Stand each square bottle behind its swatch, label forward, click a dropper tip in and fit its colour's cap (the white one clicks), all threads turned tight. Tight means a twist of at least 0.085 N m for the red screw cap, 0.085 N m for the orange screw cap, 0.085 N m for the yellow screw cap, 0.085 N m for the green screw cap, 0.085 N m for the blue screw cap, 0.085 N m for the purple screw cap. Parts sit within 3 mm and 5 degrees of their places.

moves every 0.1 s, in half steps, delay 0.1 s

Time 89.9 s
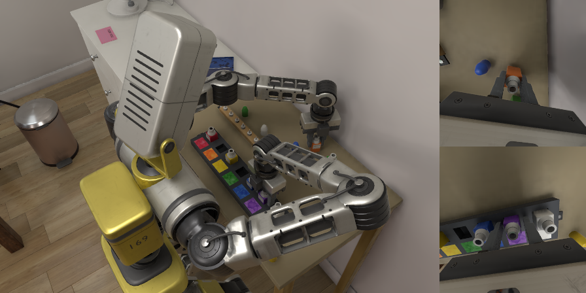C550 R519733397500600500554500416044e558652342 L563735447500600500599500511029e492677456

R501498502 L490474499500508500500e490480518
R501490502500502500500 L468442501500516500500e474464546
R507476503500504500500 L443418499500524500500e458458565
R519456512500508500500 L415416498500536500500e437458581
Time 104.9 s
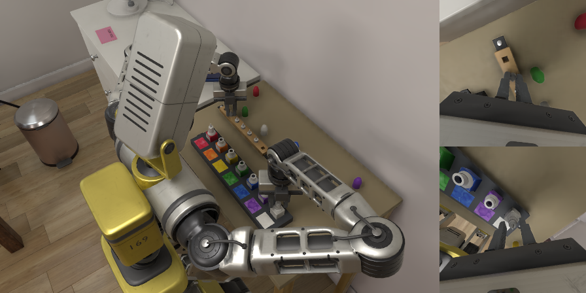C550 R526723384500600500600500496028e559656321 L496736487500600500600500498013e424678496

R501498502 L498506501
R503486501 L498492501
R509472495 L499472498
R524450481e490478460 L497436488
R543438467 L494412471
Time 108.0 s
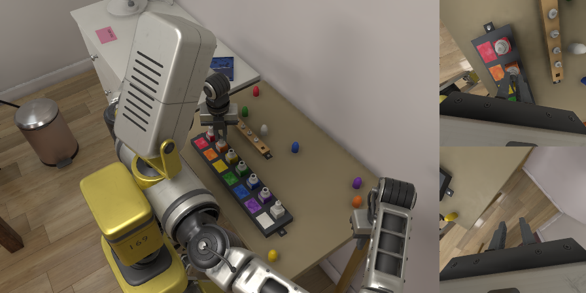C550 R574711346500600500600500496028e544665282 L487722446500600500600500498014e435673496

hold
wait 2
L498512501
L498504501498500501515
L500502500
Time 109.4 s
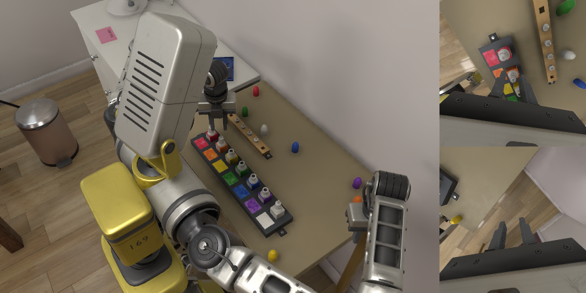C550 R572710352500600500600500495028e546664284 L485714453500600500600500498028e430670496

R445500599 L469482619e411500493
R438500610 L467496627e418502489
R436500614 L467500623
R435502617e530470611 L472504608
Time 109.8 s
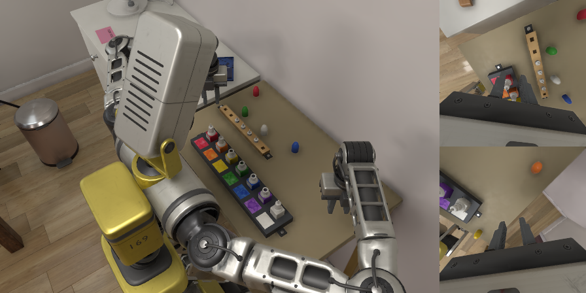C550 R560710373500600499600500496028e554658299 L479709479500600499600500498028e412670495

R436500618e520470619 L478506588
R435500617e509472623 L486506558
R435500617503500501503 L493504530
R435502617 L498502513
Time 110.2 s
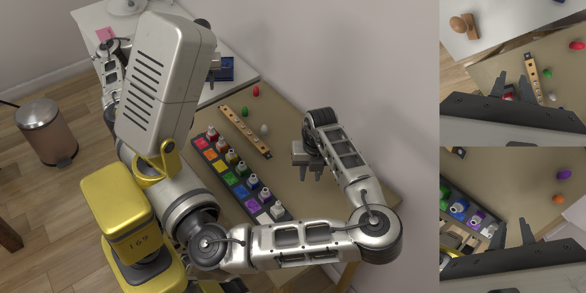C550 R546710399500600499600500495028e558652325 L475710495500600499600500498028e405671494

R438502617500500500500 L499502503
R436500618 L500502500
R435500617
R437502616 L500500500
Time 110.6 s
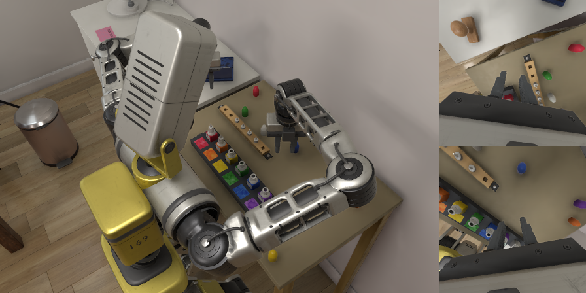C550 R532710425500600499600500495031e554650353 L475711496500600500600500498028e404671494

R440508613
R446528600
R456552585
R469572561
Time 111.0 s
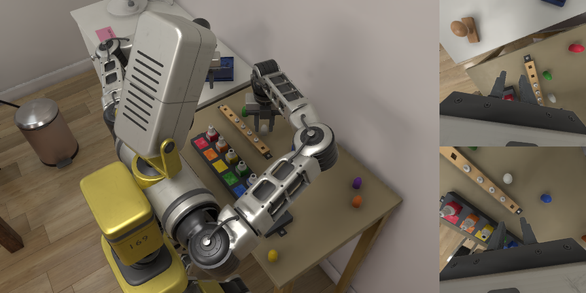C550 R520714447500600499600500495031e541654377 L475711496500600500600500498028e404671494

R482578539
R495560519
R500536507
hold
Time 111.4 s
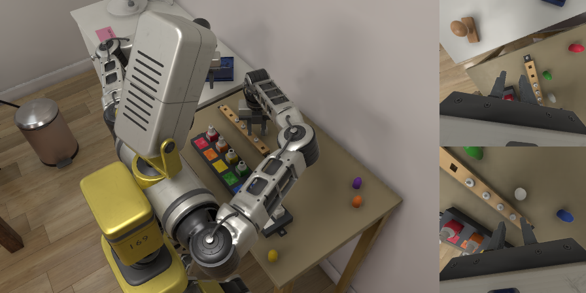C550 R516728455500600499600500495031e534663386 L475711496500600500600500498028e404671494

R500504500
hold
R502500499
R502502499
R502514499
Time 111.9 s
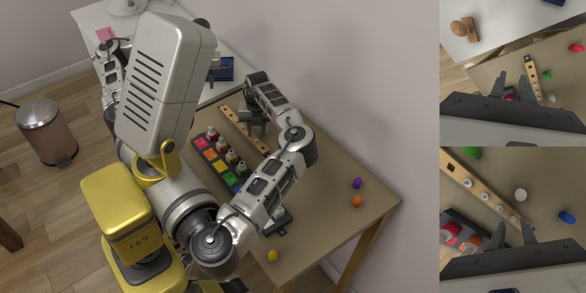C550 R516729455500600500600500495031e535664386 L475711496500600500600500498028e404671494

R500528500
R500534500e498512504
R500532500e498508501
R500518500
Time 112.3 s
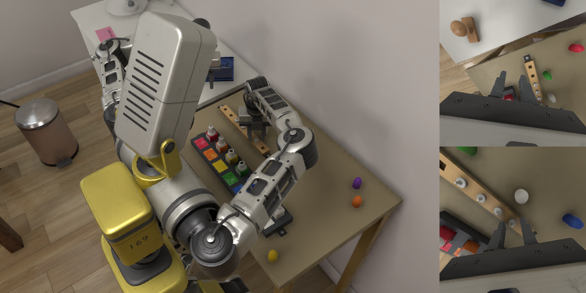C550 R516735455500600500600500495031e535666387 L475711496500600500600500498028e404671493

hold
hold
R500500500500500500469
hold
hold
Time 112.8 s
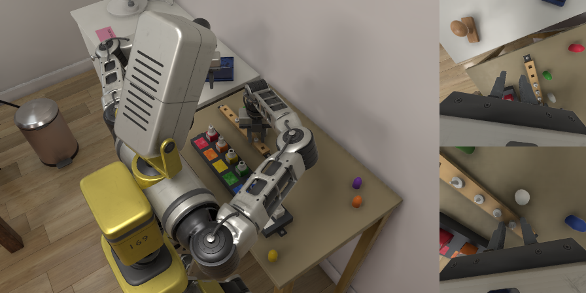C550 R516736455500600500600500495022e534667387 L475711496500600500600500498028e404671493

hold
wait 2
R500488500 L509498495
R501470497 L522496487
R502442487 L545498470
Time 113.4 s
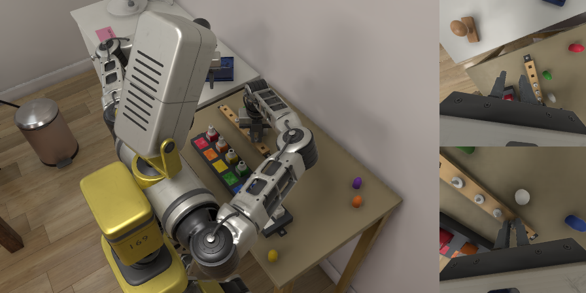C550 R516735455500600500600500495013e534666387 L475711496500600500600500498028e405671494

R502422468 L568506454500500500503
R505416439 L585526444
R506426410 L590550441
R508452385 L575570450
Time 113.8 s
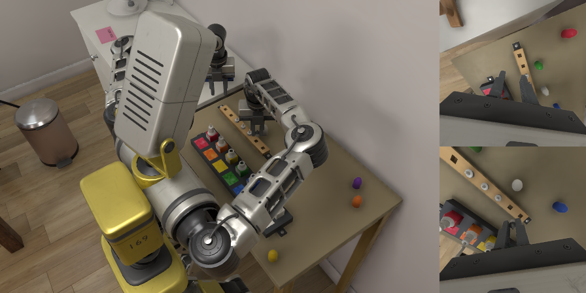C550 R516721448500600500600500496013e539656380 L489713487499600500600501498031e419671496

R508478371 L550576467e551520499
R507496365 L526560484e521516499
R505502366498500501500 L509536495501500497500e504506500
R505504378 L502514499e496504500
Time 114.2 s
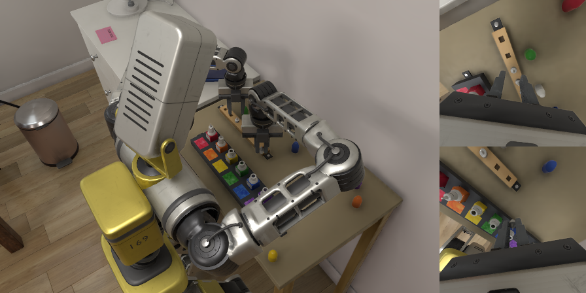C550 R518714422500600501600500496013e552649358 L500727479499600500600501498031e431675496

R506504394
R504510425
R503514454
R502514480
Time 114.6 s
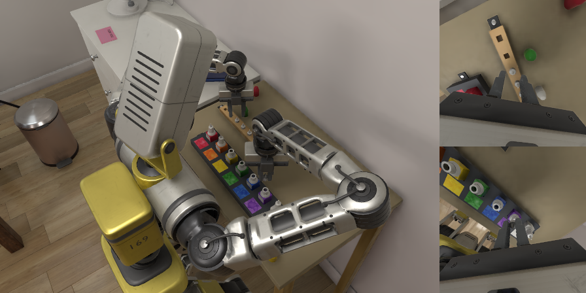C550 R519715399500600501600500496013e557649339 L501729479500600500600500498031e431676496

R500512493
R500510500
R500506500
L500502500
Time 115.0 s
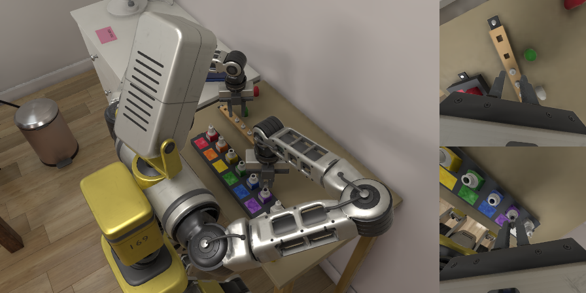C550 R519717397500600500600500496013e558650337 L501729479500600500600500498031e431676496

hold
hold
hold
R500510500 L500514500
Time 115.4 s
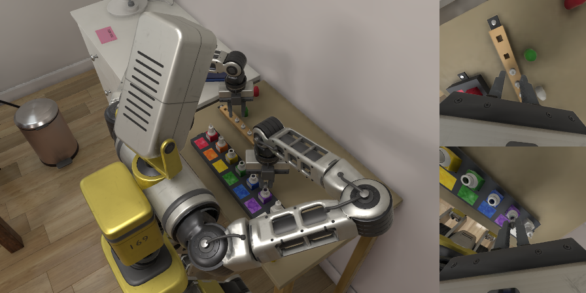C550 R519717397500600500600500496013e558650337 L501729479500600500600500498031e430676496

R501518502 L500528500
R500520500 L498534501
R500516500 L500530500500500500469
R500518500 L500520500
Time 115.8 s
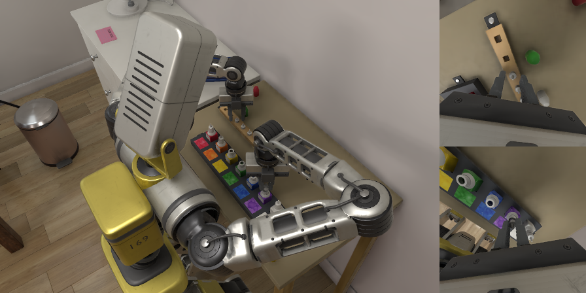C550 R519721397500600500600500495013e558652338 L500735479500600500600500498031e430678496

R500520500e500504504 L501508502
R500526500e501506506
R500530500e503508505
R500526500e503512505 L499510503
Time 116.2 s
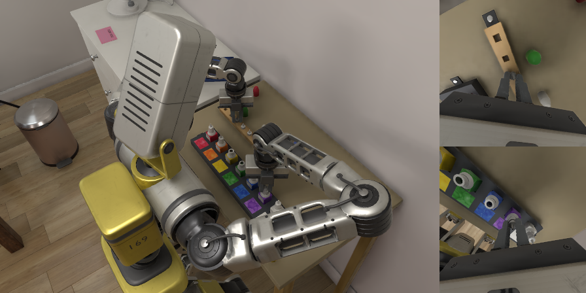C550 R519723397500600500600500496014e558652338 L501735478500600500600500498014e431678496

hold
hold
R500512500
R500504500498500501515
R500502500
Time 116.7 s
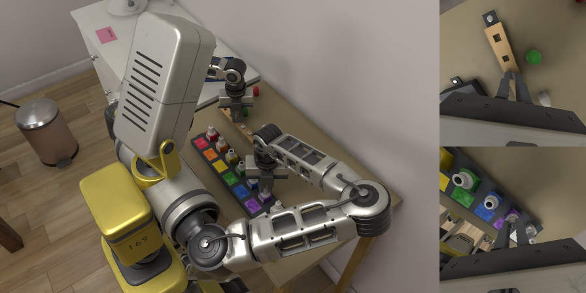C550 R519723397500600500600500496014e558652339 L501735478501600500600499498014e431678496

R500500500500500500500
R501498502
L498508504
R501490502 L499494503
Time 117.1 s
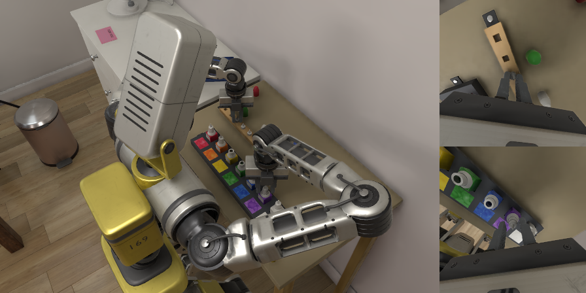C550 R519723397500600500600500496029e558653339 L501735478500600500600500498014e431678496

R502476499 L498472501
R514454489 L498436489
R529442475 L496410467
R555448452 L495406433
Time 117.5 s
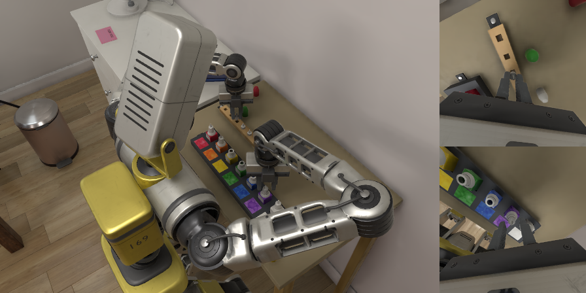C550 R520718396500600500600500496029e558650336 L500729478500600500600500499014e431676496

R576464433 L490418406e535464495
R593482418 L486448384e547470493
R598496410 L484478374e557476489
R601502408 L486498377
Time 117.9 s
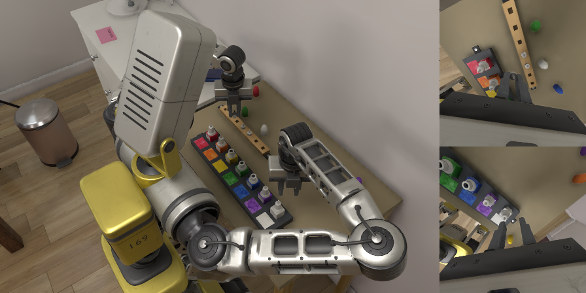C550 R535709382500600500600500495029e557651314 L498712459500600500600500498014e437669496

R604502409 L489506392
R605500411e462532411 L491512424
R603502412e464526433 L494520452
R594504420 L498524478
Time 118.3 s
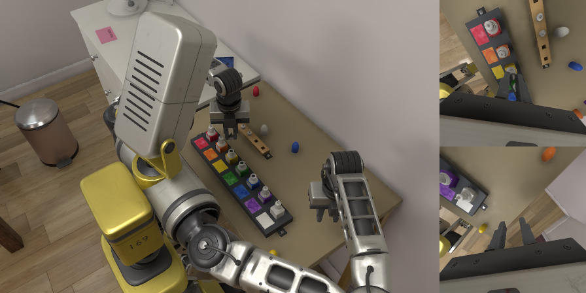C550 R557710362499600501600501495029e549660291 L495712437500600501600500498014e450667492

R580506431 L500522493
R555506452 L500516500
R531504474 L500510500
R514502489
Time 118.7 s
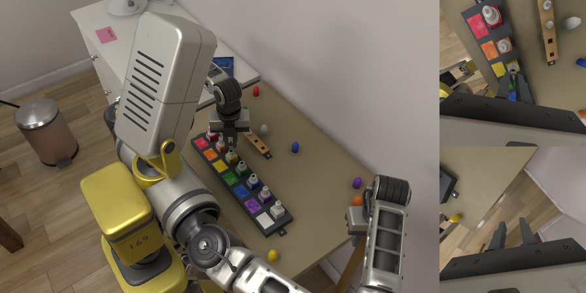C550 R573710348499600501600501496029e544665282 L495717434500600500600500499014e452669492

hold
hold
hold
hold
L500500500511500495500
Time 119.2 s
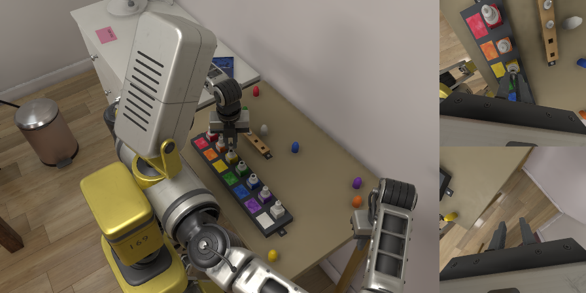C550 R575711346500600500600500496029e544665282 L495717434500600500600500498014e452669492

L501502497520500490500
L500506496
L499512498505500497500
L498516501
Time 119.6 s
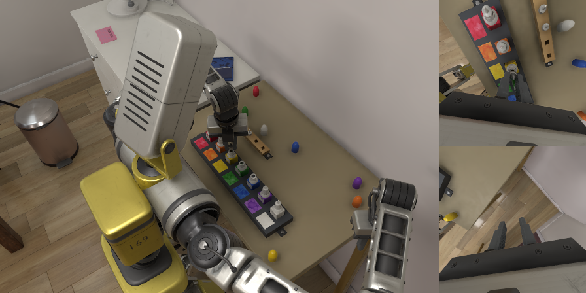C550 R575711346500600500600500496029e544665282 L495718433505600509600496498014e455668490

L500518500
L500518500
L500522500
L500526500
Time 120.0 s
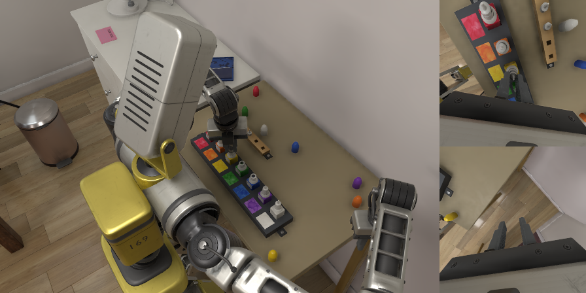C550 R575711346500600500600500496029e544665282 L495721433505599510600495498014e455670490

L498528501
L498524501
hold
hold
L498514501
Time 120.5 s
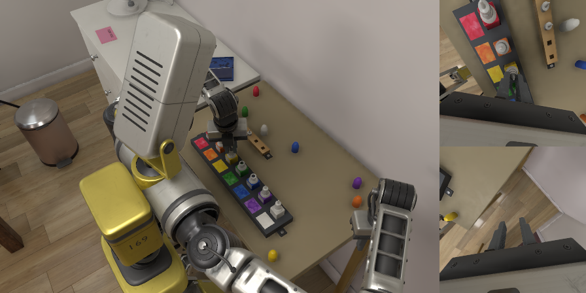C550 R575711346500600500600500496029e544665282 L495722433506599510600494498014e456670490

L498504501498500504515
L498502501
L500500500
hold
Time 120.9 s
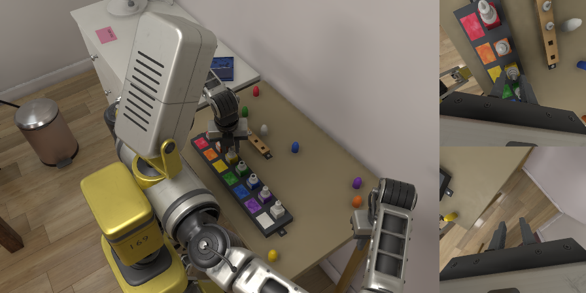C550 R575711346500600500600500496029e544665282 L495722434504599509600496498029e456671490

R499500503 L500496500497500499500
R495498510 L498488501489500505500
R487494522 L494476506482500509500
R474494546 L488456531488500507500
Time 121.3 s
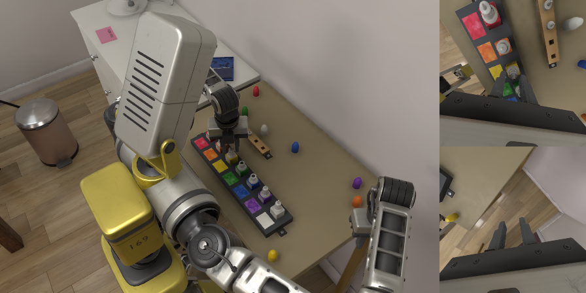C550 R574710348500600500600500495029e544665282 L495720434502600504600498499029e454671491

R460498573500498500500 L480440559
R446500596500496500500e537468564 L471452590
R436500611e540462586 L463474613
R435500617500496500500e540466600 L460490627
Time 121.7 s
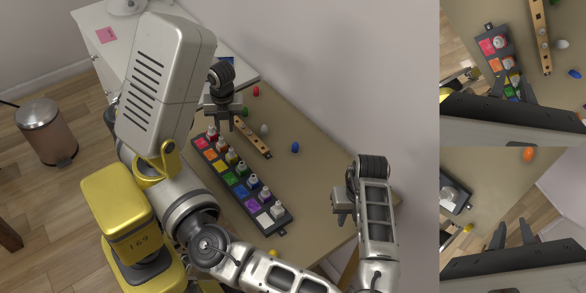C550 R565710365500600500600500497029e550661292 L490710449500600500600500498029e440668495

R435500617e533468609 L458498631500500500500
R435500617501494502500e524470617 L457500629
R433500618501492502500 L457502626
R435500617502492499500 L463504616
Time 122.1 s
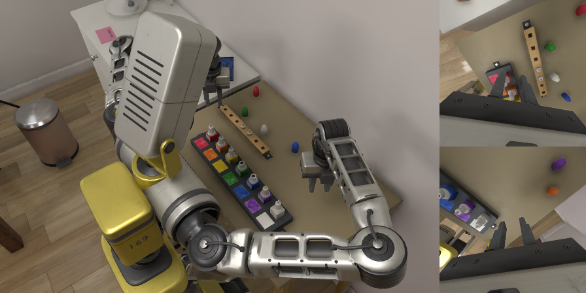C550 R551710390500600499600500501029e558653315 L481710477500600500600500499029e415670496

R435500617502492499500 L470504600
R435500617502492499500 L479504569
R435500617501494502500e470490624 L488504538
R435500617501494502500 L497502514
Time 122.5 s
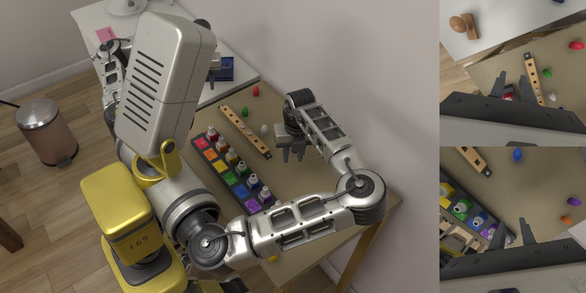C550 R537710416500600500600500507029e557650343 L475710495500600500600500499029e405672494

R435500617502494499500 L500502504
R435504617502494499500
R437508616
R439528612502496499500
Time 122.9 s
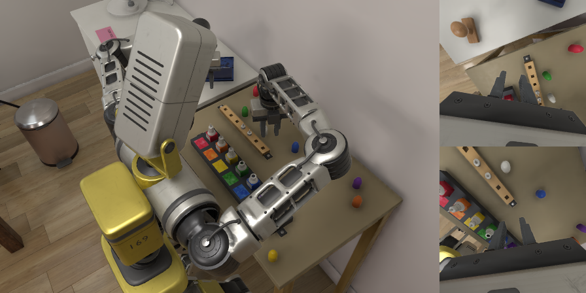C550 R523710441500600499599500510029e546651369 L475711496500600500600500498029e405672494

R444552601502496499500
R459572579
R474578553
R489560528
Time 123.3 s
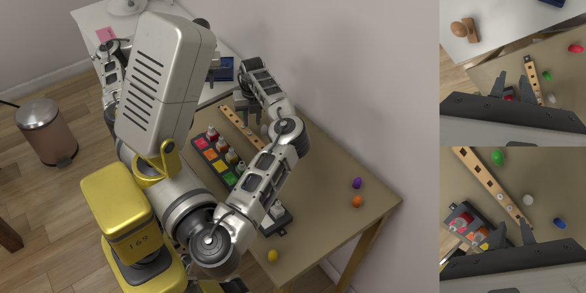C550 R512722460500600499599500512029e529660389 L475711496500600500600500498029e405672494

R499536510
R502516503
hold
hold
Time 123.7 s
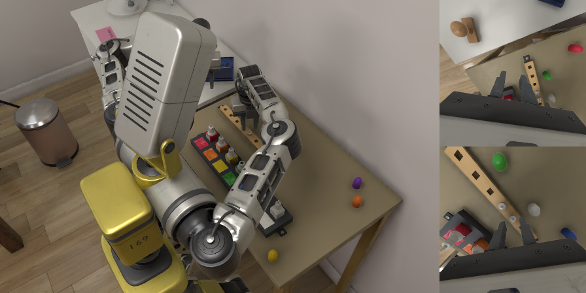C550 R511729463500600500599500512029e526665393 L475711496500600500600500498029e405672494

R502500499
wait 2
R502514499
R502528499
R500536500
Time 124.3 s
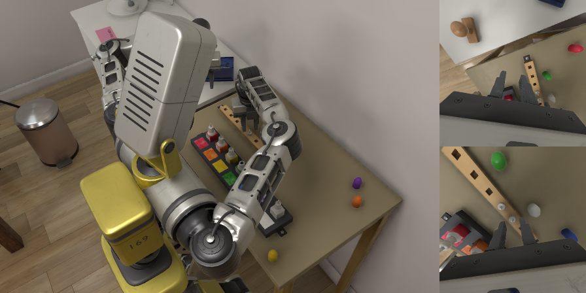C550 R511731463500600500599500512029e526666393 L475711496500600500600500498029e405672494

R500532500
R500520500
hold
hold
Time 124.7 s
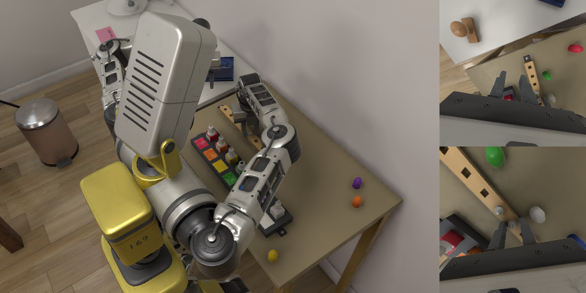C550 R511736463500600500599500512029e526669393 L475711496500600500600500498029e405672494

R500498500500498500471
hold
R500500500
hold
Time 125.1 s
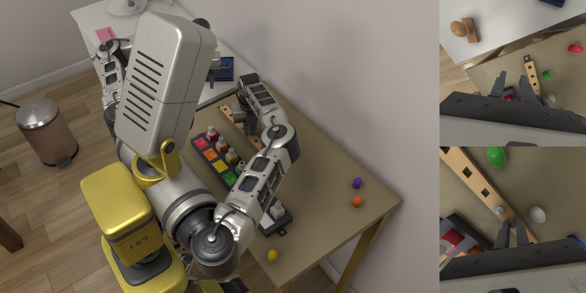C550 R511736463500600500599500513013e526669393 L475711496500600500600500498029e405672494

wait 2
R500488500
R501470497 L502500499
R500442488 L506496494
R501420474 L515492486
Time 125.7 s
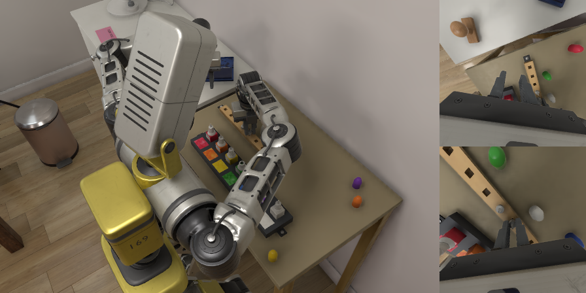C550 R511733463500600500599500513013e526668393 L475711496500600500600500498029e405672494

R500416446 L535494472
R501426420 L556498457e554490512
R501452394 L578502439
R502480375 L589508427
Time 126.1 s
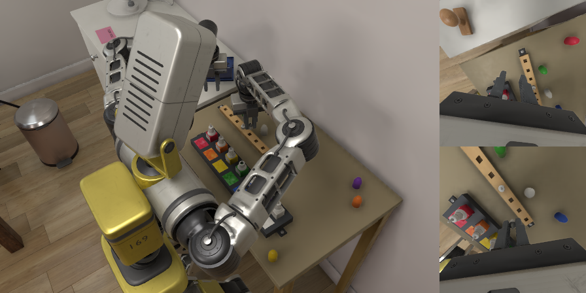C550 R511717452501600501599499513013e535656384 L482710491500600500600500498029e412671495

R500496369e564470405 L589530427
R501500371e552474408 L581552437
R501504385 L560570452
R500506404 L540578469
